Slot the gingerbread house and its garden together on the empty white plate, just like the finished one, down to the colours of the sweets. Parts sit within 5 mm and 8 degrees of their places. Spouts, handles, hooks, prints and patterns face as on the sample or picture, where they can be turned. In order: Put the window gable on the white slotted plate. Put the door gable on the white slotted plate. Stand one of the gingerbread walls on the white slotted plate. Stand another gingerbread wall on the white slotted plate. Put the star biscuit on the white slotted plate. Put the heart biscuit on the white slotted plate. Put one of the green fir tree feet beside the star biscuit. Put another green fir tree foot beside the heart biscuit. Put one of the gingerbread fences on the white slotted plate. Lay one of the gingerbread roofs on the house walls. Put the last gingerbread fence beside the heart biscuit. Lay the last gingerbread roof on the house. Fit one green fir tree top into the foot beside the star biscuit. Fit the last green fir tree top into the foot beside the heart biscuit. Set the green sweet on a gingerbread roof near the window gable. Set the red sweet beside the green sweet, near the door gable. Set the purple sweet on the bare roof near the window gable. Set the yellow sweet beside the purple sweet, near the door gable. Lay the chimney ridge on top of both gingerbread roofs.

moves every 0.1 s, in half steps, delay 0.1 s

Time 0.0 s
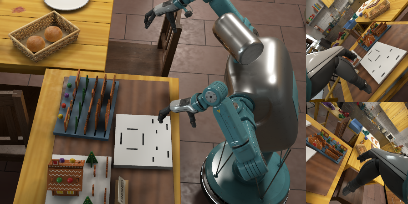C547 R534815649500600500402500519096t515488623i521606624m504606625e585801702 L550834541500600500598500481096t515512623i521394624m504394625e612834499

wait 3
R500502500 L500502500
Re500496504 Le498500496
hold
R500500500e502492504 Le498498496
Re503490506 L498502500e496498494
Re503488506 Le496498494
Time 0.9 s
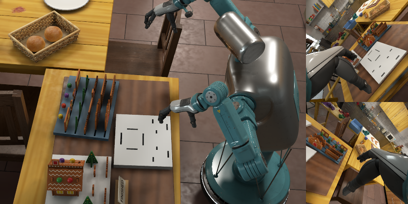C547 R534815649500600500402500519096t515488623i521606624m504606625e586800703 L550834541500600500598500481096t515512623i521394624m504394625e612834498

Re503490506 Le494500495
Re503488506 Le494502495
R498502500e503486506 Le496500494
Re503484508 Le497496494
Re505484508 Le506490496
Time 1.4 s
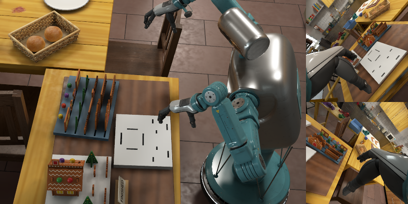C547 R534815649500600500402500519096t515488623i521606624m504606625e586797705 L550834541500600500598500481096t515512623i521394624m504394625e610833496

Re505482508 Le518480494
Re505482508 Le528472496
Re507480507 L500500500e536464495
Re504480506 Le536462497
Re506478505 Le534460497
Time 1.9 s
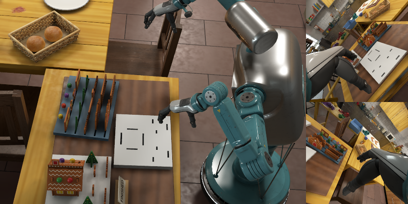C547 R534815649500600500402500519096t515488623i521606624m504606625e588792706 L550834541500600500598500481096t515512623i521394624m504394625e615828495

Re506478505 Le532458497
Re506478505 Le530458495
Re506476505 Le528456496
R500502500e508474505 Le526456496
Re508474503 Le522456496
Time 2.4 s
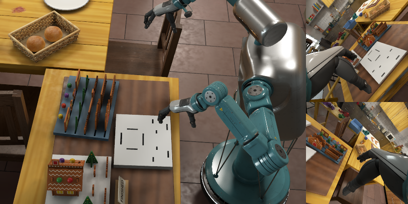C547 R534815649500600500402500519096t515488623i521606624m504606625e589785708 L550834541500600500598500481096t515512623i521394624m504394625e624817494

Re506476503 Le520456496
Re508474503 Le518454496
Re508474501 Le516456497
Re506476501 Le512460497
Re506476501 Le510460497
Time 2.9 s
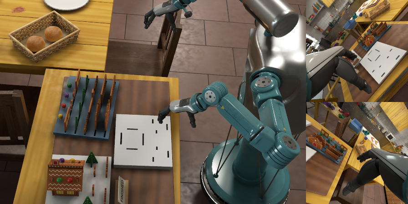C547 R534815649500600500402500519096t515488623i521606624m504606625e592778709 L550834541500600500598500481096t515512623i521394624m504394625e629805493

Re506474501 L500500502e510458497
Re506476499 Le508460497
Re506478499 L500500500e506464497
Re504480500 Le504468498
Re504478500 Le502468498
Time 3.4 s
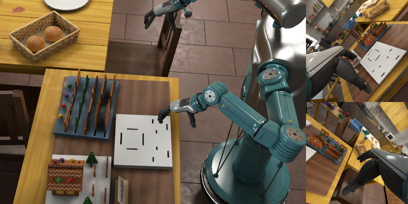C547 R534815649500600500402500520096t515488623i521606624m504606625e593772709 L550834541500600500598500481096t515512623i521394624m504394625e631794492

Re506476499 Le502464498
Re504478498 Le502466498
Re504480498 Le500468498
Re504480498 Le500468498
Re504480498 Le498470498
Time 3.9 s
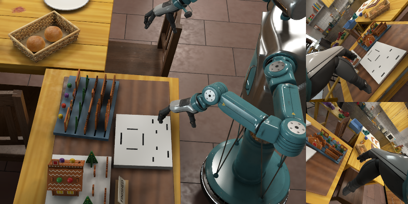C547 R534815649500600500402500519096t515488623i521606624m504606625e594766708 L550834541500600500598500481096t515512623i521394624m504394625e631785491

Re504478498 Le498470498
R500498500e504478498 L500498500e498468498
Re504478496 Le496468498
Re504476496 Le494466499
Re504476496 Le494466501
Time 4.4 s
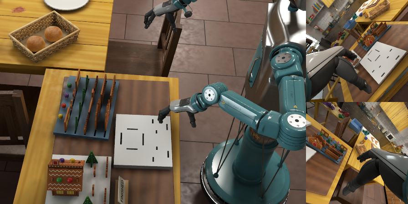C547 R534815649500600500402500519096t515488623i521606624m504606625e596760708 L550834541500600500598500481096t515512623i521394624m504394625e630777491

Re504480496 Le496470498
Re502482496 Le494474501
Re502480496 L500498500e494474501
Re502480496 Le494474501
Re502482496 Le494474501
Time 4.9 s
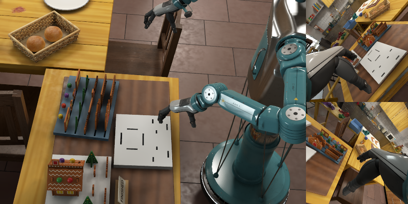C547 R534815649500600500402500519096t515488623i521606624m504606625e596755706 L550834541500600500598500481096t515512623i521394624m504394625e629769491

Re502482496 Le492474501
R500498500e501480494 Le492474503
Re501482494 Le492478503
Re502486496 L500498500e494482503
Re502490496 Le496484502
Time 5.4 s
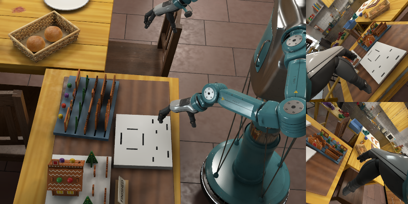C547 R534815649500600500402500520096t515488623i521606624m504606625e597750705 L550834541500600500598500481096t515512623i521394624m504394625e626762492

Re502490498 Le496486502
Re502492498 Le496488502
Re502492498 Le496488502
R500498500
Re500494498 Le498492500
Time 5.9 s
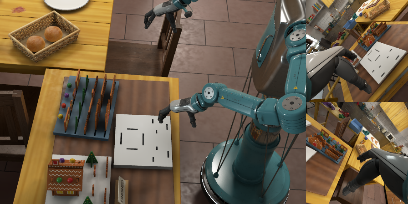C547 R534815649500600500402500519096t515488623i521606624m504606625e597747704 L550834541500600500598500481096t515512623i521394624m504394625e625759492

hold
hold
Re500496500 Le500496500
L500498500
hold
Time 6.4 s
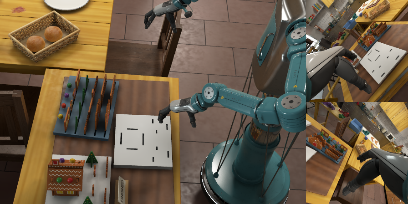C547 R534815649500600500402500519096t515488623i521606624m504606625e597746703 L550834541500600500598500481096t515512623i521394624m504394625e625758492

hold
hold
B500500501
B501500506
B504499514
B506498522
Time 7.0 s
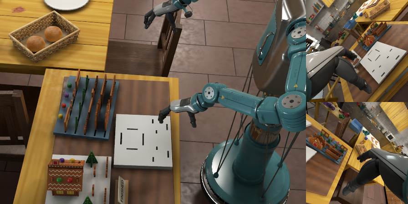C547 R534815648500600500402500519096t515488623i521606624m504606625e597746703 L551834541500600500598500482096t515512623i521394624m504394625e625757492

B508498530
B509497537
B511497544
B513497551
B514496557
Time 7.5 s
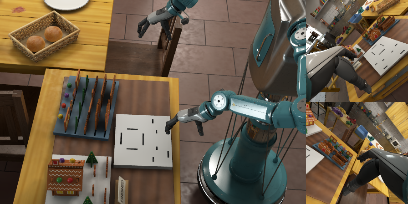C547 R527815631500600500400500504096t515488623i521606624m504606625e578746692 L559834527500600500600500496096t515512623i521394624m504394625e642757489

B515496563
B517496567
B518495571
B519495575
B520495578
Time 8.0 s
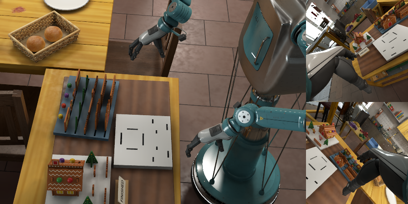C547 R520815602500600500402500482096t515488623i521606624m504606625e559746676 L575834508500600500598500519096t515512623i521394624m504394625e663757490

B520495579
B520496580
B521496581
B521495581
B520495579
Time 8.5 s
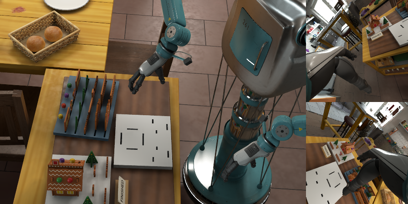C547 R523815562500600500412500452096t515488623i521606624m504606625e537746644 L604834489500600500588500548096t515512623i521394624m504394625e692757499

B519495576
B518496573
B517496570
B516496566
B515496561
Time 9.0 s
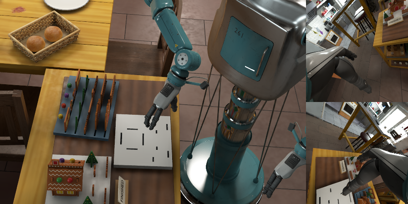C547 R536815526500600500430500429096t515488623i521606624m504606625e526746609 L634834480500600500570500571096t515512623i521394624m504394625e717757515

B514496555
B512497548
B511497541
B509497534
B507498527
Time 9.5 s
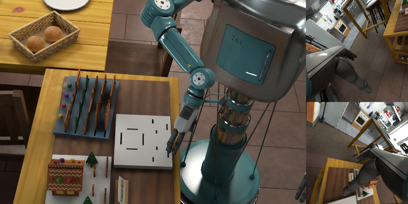C547 R551815504500600500446500416096t515488623i521606624m504606625e524746583 L657834480500600500554500584096t515512623i521394624m504394625e730757531

B504499519
B502499511
hold
hold
hold
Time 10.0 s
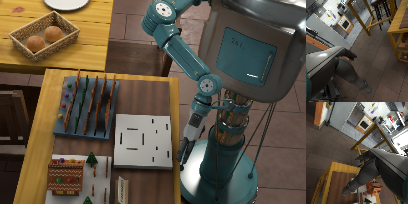C547 R557815499500600500451500413096t515488623i521606624m504606625e525746576 L664834481500600500549500587096t515512623i521394624m504394625e734757536

hold
R491506511t500501500i500499500m500499500 L490502503502502502500
R476514526t500506501i500494501m500493500 L478502506502504502500
R460524544500504500500t500511501i500489501m500488500 L464502507504508504500
R448532555500508500500t500515501i500486501m500488500 L451502510506510505500
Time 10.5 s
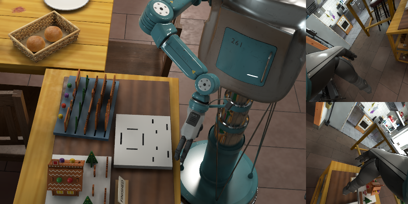C547 R555816501500600500451500413096t515490624i521603625m504604625e522746578 L662834481500600501550499587096t515512623i521394624m504394625e733758535

R441540565500514500500t500513500i500488500m500488500e450510544 L439504513507512507500
R436542572500520500500t500512500i500489500m500488500e452512546 L431506516509514507500
R434540572502528500500t500512500i500489500m500488500e456516546 L427506516509516509500
R434538572502532500500t500513500i500489500m500488500e462518545 L425504516509516509500
R434536572500534500500t500511500i500488500m500488500e466514545 L423504517509516509500
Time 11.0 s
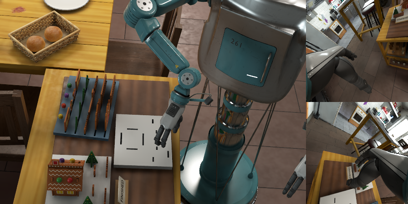C547 R539826519500600500438500422058t515511624i521583626m504584625e509750589 L645835485494599509560497580096t515512623i521394624m504394625e727765528

R432538574500534500500t500509500i500488500m500488500e468518547 L423506517511516509500
R432538574502534500500t500509500i500487500m500488500e468518549 L423508517511516509500
R432534572502534500500t500510500i500494500m500489500e472516549 L423506517509516509500
R434536574500536500500t500509500i500494500m500494500e474518550 L425508516509516509500
R434534574500536500500t500504500m500496500 L425506516509514509500
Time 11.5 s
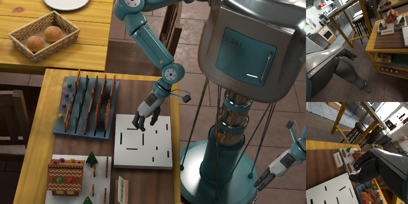C547 R520836538500600500416500445023t515526625i521565626m504565626e500754603 L624837490488597519572495569096t515512623i521394624m504394625e715772520

R434534574500534502500t500500499i500498500m500499500 L425506516509514509500
R434536574502534500500t500504499i500495499m500497499 L423506517509516509500
R432534572502534500500t500502500i500499500m500499500e484510552 L423506517509516509500
R432534572500534500500 L423506517511516509500
R434534572500534502500m500501500 L425508516511516509500
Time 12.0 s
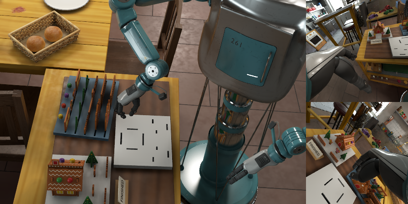C547 R502845559501600500403501475012t515533624i521560625m504560625e494759618 L603838495483594530582496558096t515512623i521394624m504394625e700778513

R434536574500534500500e491526563 L425506516509516509500
R432536574500530500500 L425506516509514509500
R432538574500524500500 L427506516509514507500
R438538568500518502500 L435506514507512507500e438514497
R447536559500512502500 L447506511507510507500
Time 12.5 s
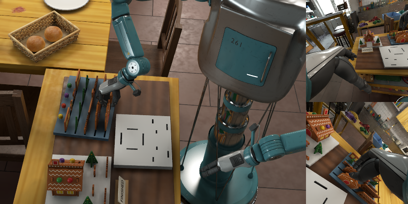C547 R484855578501600500400501503014t515532624i521561626m504561625e492764634 L583840500481589541589498545096t515512623i521394624m504394625e681785511

R463534541 L460504507504508506500
R478530526 L472504506502506504500
R489516511 L486502503
hold
R500500500
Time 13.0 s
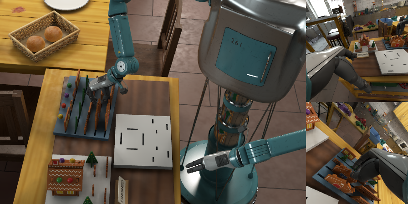C547 R475863589500600500400500509014t515532624i521561626m504561625e492766640 L573841502481587546592500538096t515512623i521394624m504394625e671787511

hold
hold
hold
R500520498
R500540498
R500546500
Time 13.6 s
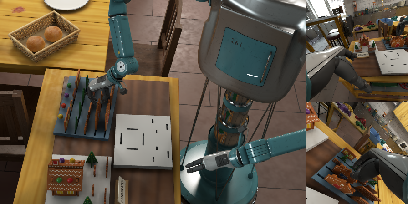C547 R475865588500600500400500509014t515532624i521561626m504561625e492767639 L573841502480587546592500539096t515512623i521394624m504394625e672787511

R500540500
R500524500
hold
hold
hold
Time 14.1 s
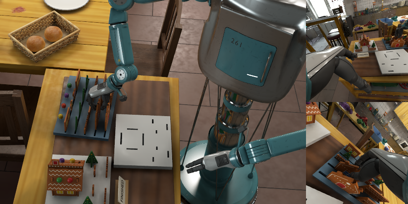C547 R475873588500600500400500509014t515532624i521561626m504561625e493772635 L573841502480587546592500539096t515512623i521394624m504394625e672787511

Rt500505500i500494500m500495500
hold
Rt500505500i500493499m500495500
Rt500505500i500493499m500495500
Rt500500499i500498500m500495500
Rt500502499i500498499m500499500
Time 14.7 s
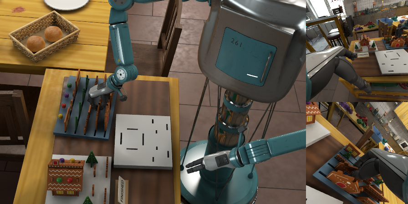C547 R475873588500600500400500509003t515536625i521554626m504555626e493772635 L573841502480587546592500539096t515512623i521394624m504394625e672787511

Rt500507498i499496498m500500499
Rt501512497i499494498m500499499
Rt501513496i499493497m500497498
Ri500492497
hold
hold
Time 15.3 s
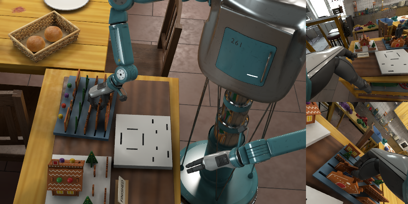C547 R475873588500600500400500509001t515538624i521554626m504555625e493772635 L573841502480587546592500539096t515512623i521394624m504394625e672787511

R500490500
R500474500
R502448498
R504424496
R509406493500498500500
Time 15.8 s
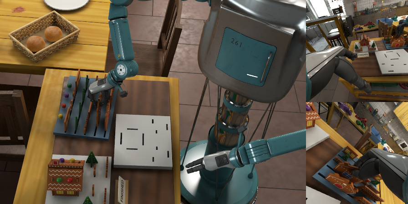C547 R475865588500600500400500509001t515538624i522554626m504555625e493769638 L573841502480587546592500539096t515512623i521394624m504394625e672787511

R517398487500496500500
R526398476502494500500
R535404467502494502500
R546426456502494502500e496478474
R556454449e496486448
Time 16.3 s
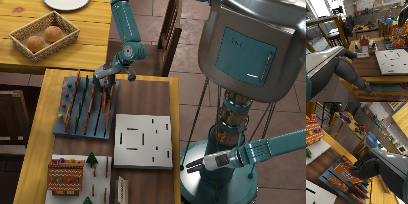C547 R482839582499600500400499504001t515538624i522554626m504555625e492760646 L573841502480587546592500539096t515512623i521394624m504394625e672787511

R560490447500496500500e500502430
R558526445500494502500
R552560451500494502500
R543584460500496500500
R530596473e519548440
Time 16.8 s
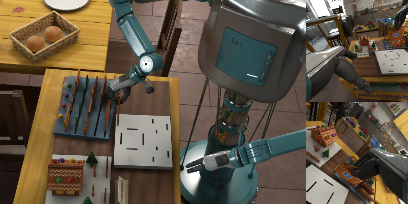C547 R497844568497600501400497500001t515538624i522554626m504555625e492762628 L573841502480587546592500539096t515512623i521394624m504394625e672787511

R519596484500498500500e522548452
R511582491e519542468
R506560497
R500536500
R498514500
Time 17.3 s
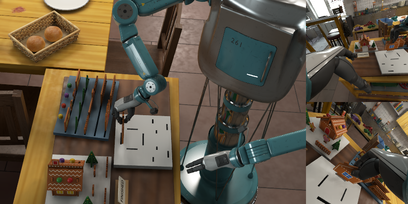C547 R501865565497600501400497499001t515538624i522554626m504555625e498774616 L573841502480587546592500539096t515512623i521394624m504394625e672787511

hold
hold
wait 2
R498506500498504498500
R494514499498506498500
R494514499
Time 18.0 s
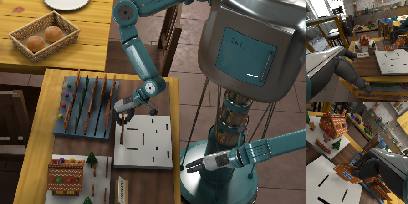C547 R500866565498600500400498500001t515538624i522554626m504555625e498776616 L573841502480587546592500539096t515512623i521394624m504394625e672787511

R500510500
R502510500
R500510500
R500506500
hold
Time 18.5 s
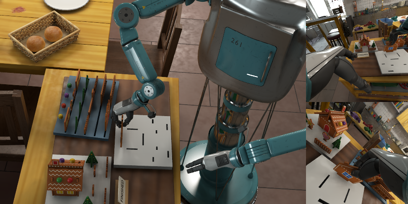C547 R500870565498600500400498501001t515538624i522554626m504555625e499778615 L573841502480587546592500539096t515512623i521394624m504394625e672787511

hold
R500500500
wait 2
R498506500
R498512502500502498500
R500514502
R500512500
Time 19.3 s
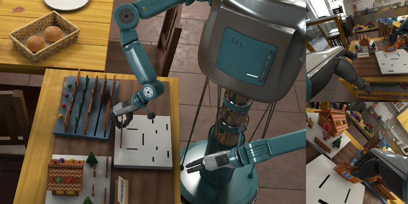C547 R500871565499600500400499502001t515538624i522554626m504555625e499778615 L573841502480587546592500539096t515512623i521394624m504394625e672787511

hold
R500502500
Rt502510497i499491497m501495498
hold
hold
Rt500506498i499496498m500498499
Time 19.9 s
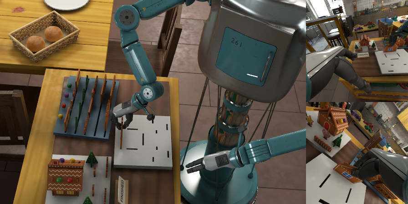C547 R500873565499600500400499502001t516537625i522553626m505554625e500779615 L573841502480587546592500539096t515512623i521394624m504394625e672787511

Rt500501500i500501500m499500500
Rt500499500i500502500m499502500
Ri500502500m500502500
Rt500498500i500502500m500503500
Rt500498500i500503500m500503500
Rt500496500i500505500m500504500
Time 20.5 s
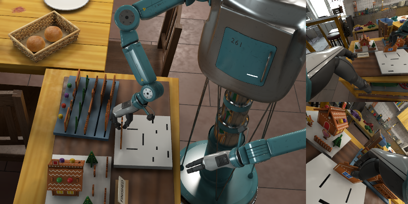C547 R500873565499600500400499502008t515535625i522557626m504558625e500779615 L573841502480587546592500539096t515512623i521394624m504394625e672787511

Rt500498500
hold
hold
R500492500i499500500
R500478500
R500462500e489474507
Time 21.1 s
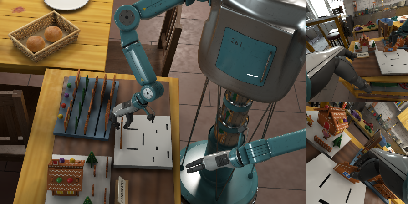C547 R500872565499600500400499502013t515533625i521561626m504561625e499779615 L573841502480587546592500539096t515512623i521394624m504394625e672787511

R498448502e485466511
R491444513e482466526
R479452532500502500500e480470544
R464466553500504498500e479470560
R454478570500506498500
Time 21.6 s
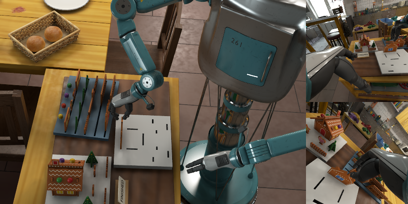C547 R497860568499600499400499503013t515533625i521561626m504561625e495771621 L573841502480587546592500539096t515512623i521394624m504394625e672787511

R450494575500508500500
R454516570502508500500
R466528551 L500500500
R480532528500502500500
R491526513
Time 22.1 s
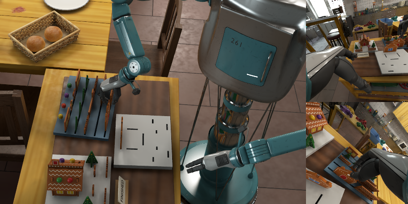C547 R485861586500600500400500508013t515533625i521561626m504561625e493768639 L573841502480587546592500539096t515512623i521394624m504394625e672787511

hold
hold
hold
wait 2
R500520500
R500540500
